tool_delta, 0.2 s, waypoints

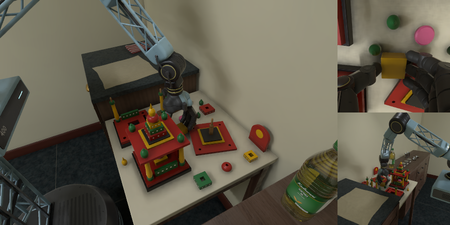R 9 564 593, 6 100 -4, 86 -3 51, 45, tips 0 -35 176, 30 32 178, 0 33 178, -30 32 178. Base. Camera 1364, -4 63 77, 100 7 0

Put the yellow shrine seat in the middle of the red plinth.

R500500476500500500485t500510498i500495499m500492498r500496499 B500500500
